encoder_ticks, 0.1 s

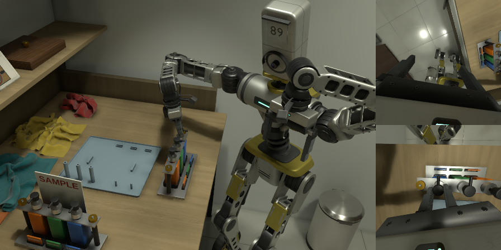R joints 78 80 -71 129 -73 97 -91, 286 -278 187, -19 15 -97, 63 78 0, 25. L joints 155 43 -122 94 -46 104 -137, 370 236 444, 0 0 -100, 0 -100 0, 110. Torso joints 431. Base. Camera 1060 587 977, -57 -61 -55, -74 67 4
2933,2957,1238,3514,1212,3150,1017,25,3807,2538,656,3113,1528,3235,488,110,431,0,0,2048

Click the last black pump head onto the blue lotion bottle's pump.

2933,2957,1238,3514,1212,3150,1017,36,3807,2538,655,3113,1528,3235,488,110,431,0,0,2048
